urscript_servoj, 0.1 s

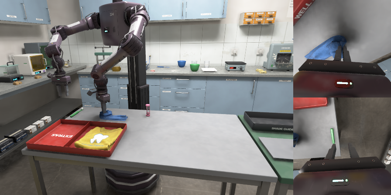R joints 72 30 -101 84 -68 -14 113, 469 -132 152, 0 0 -100, 51 -86 0, 40. L joints 54 30 -107 92 -53 -32 136, 323 100 42, 0 -1 -100, -18 -98 1, 6. Torso joints 931. Base. Camera 975 1063 509, -71 -63 -32, -66 75 -2
servoj([1.2551, 0.5242, -1.7691, 1.4741, -1.1847, -0.2386, 1.9647]) # right
rq_move(162) # right
servoj([0.9384, 0.5219, -1.8672, 1.6083, -0.9265, -0.5550, 2.3683]) # left
rq_move(242) # left
set_torso([0.931])
set_base([0.000, 0.000, 0.0000])

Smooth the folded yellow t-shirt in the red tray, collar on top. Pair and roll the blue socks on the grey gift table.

servoj([0.9335, 0.6011, -1.8480, 1.6632, -0.8726, -0.5216, 2.3569]) # left
rq_move(238) # left
set_base([0.000, 0.000, -0.0002])
